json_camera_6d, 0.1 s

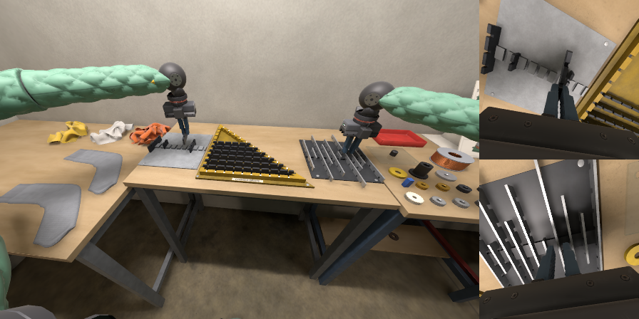R 435 -39 639, 1 78 63, 99 6 -9, 16. L -229 -119 675, -1 77 63, 99 -7 9, 6. Base. Head 6 39. Camera 414, 0 -78 -63
{"right": {"position": [0.435, -0.039, 0.639], "rotation": [0.113, -0.627, 0.771, 0.994, 0.065, -0.093], "gripper": 0.016}, "left": {"position": [-0.229, -0.119, 0.675], "rotation": [-0.118, -0.628, 0.769, 0.993, -0.070, 0.095], "gripper": 0.006}, "base": [0.000, 0.000, 0.000], "head": [0.108, 0.673]}

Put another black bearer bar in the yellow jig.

{"right": {"position": [0.435, -0.039, 0.639], "rotation": [0.113, -0.627, 0.771, 0.994, 0.065, -0.093], "gripper": 0.016}, "left": {"position": [-0.195, -0.123, 0.679], "rotation": [-0.355, -0.597, 0.719, 0.935, -0.220, 0.278], "gripper": 0.000}, "base": [0.000, 0.000, 0.000], "head": [0.107, 0.673]}
